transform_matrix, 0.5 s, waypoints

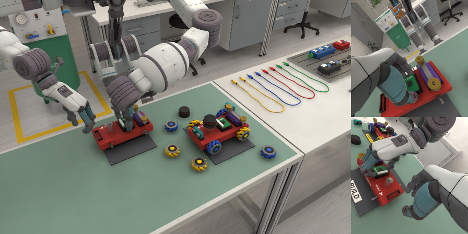R 561 -380 135, 0 0 -100, 86 51 0, 38, tips 22 29 153, 34 87 155, 9 87 154. L 560 -219 78, -4 2 -100, 100 -1 -4, 49, tips 21 -19 153, 34 -89 154, 9 -89 152. Base. Camera 1369 -455 780, -67 38 -64, 50 86 -1
right matrix: -0.511 0.859 -0.003 0.561 0.859 0.511 -0.002 -0.380 0.000 -0.003 -1.000 0.135; gripper: 0.038; thumb: 0.022 0.029 0.153; index: 0.034 0.087 0.155; middle: 0.009 0.087 0.154
left matrix: 0.010 0.999 -0.043 0.560 1.000 -0.009 0.021 -0.219 0.020 -0.043 -0.999 0.078; gripper: 0.049; thumb: 0.021 -0.019 0.153; index: 0.034 -0.089 0.154; middle: 0.009 -0.089 0.152
base: 0.000 0.000 0.000

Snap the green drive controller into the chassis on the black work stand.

right matrix: -0.511 0.859 -0.005 0.564 0.859 0.511 -0.001 -0.382 0.002 -0.004 -1.000 0.133; middle: 0.008 0.087 0.154
left matrix: 0.006 1.000 -0.029 0.562 1.000 -0.006 0.015 -0.218 0.015 -0.029 -0.999 0.083; gripper: 0.034; thumb: 0.026 -0.071 0.136; index: 0.031 -0.065 0.147; middle: 0.008 -0.066 0.146
